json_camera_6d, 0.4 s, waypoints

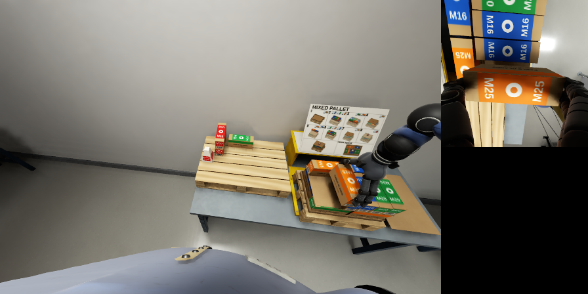R 586 158 701, 2 64 77, -12 76 -64, 152, tips 0 -100 171, 15 98 173, -15 97 173. Base. Camera 994, -1 -64 -76
{"arm": {"position": [0.586, 0.158, 0.701], "rotation": [0.993, 0.082, -0.089, -0.120, 0.761, -0.637], "gripper": 0.152, "thumb": [0.000, -0.100, 0.171], "index": [0.015, 0.098, 0.173], "middle": [-0.015, 0.097, 0.173]}, "base": [0.000, 0.000, 0.000]}

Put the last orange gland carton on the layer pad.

{"arm": {"position": [0.587, 0.160, 0.699], "rotation": [0.993, 0.082, -0.090, -0.120, 0.762, -0.636], "gripper": 0.152, "thumb": [0.000, -0.088, 0.176], "index": [0.015, 0.087, 0.177], "middle": [-0.015, 0.086, 0.178]}, "base": [0.000, 0.001, 0.000]}
